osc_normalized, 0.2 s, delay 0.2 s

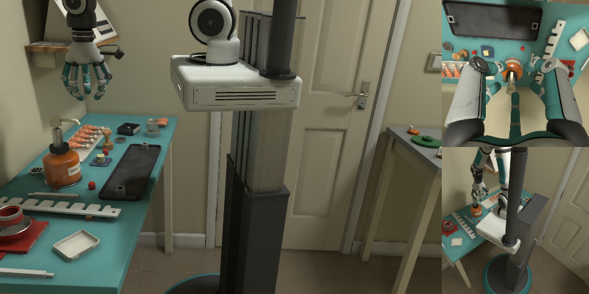R 406 -116 307, 1 -1 -100, 90 44 1, 59, tips 0 -37 146, 36 -12 146, 23 30 147, -22 31 146, -36 -12 146. Base. Camera 272 965 591, -23 -89 -40, -97 23 5

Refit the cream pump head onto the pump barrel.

[0.004, -0.001, -0.001, 0.000, 0.000, 0.000, 0.24, 0.000, 0.000, 0.000, 0.000, 0.000, 0.000, 0.000, 0.000, 0.000, 0.000, 0.000, 0.000, 0.000, 0.000, 0.000, 0.000, 0.000, 0.000]
